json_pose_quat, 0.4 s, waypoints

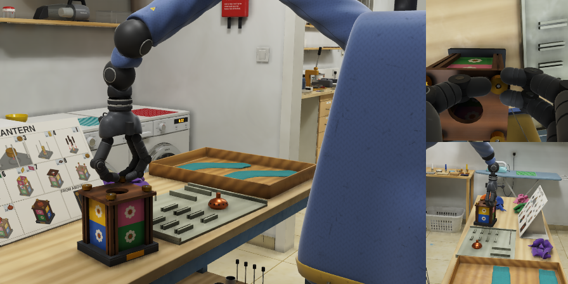R 695 78 158, 0 0 -100, -21 -98 0, 10, tips 0 -18 158, 15 13 160, -15 15 160. Camera -242 975 506, 58 -79 -19, -80 -59 2
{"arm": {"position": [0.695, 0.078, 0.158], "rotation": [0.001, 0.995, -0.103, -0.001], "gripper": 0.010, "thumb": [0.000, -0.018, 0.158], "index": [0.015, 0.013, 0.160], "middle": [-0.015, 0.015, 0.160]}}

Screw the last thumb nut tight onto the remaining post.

{"arm": {"position": [0.696, 0.078, 0.158], "rotation": [0.003, 0.867, -0.498, 0.001], "gripper": 0.000, "thumb": [0.000, -0.013, 0.156], "index": [0.015, 0.009, 0.157], "middle": [-0.015, 0.008, 0.157]}}
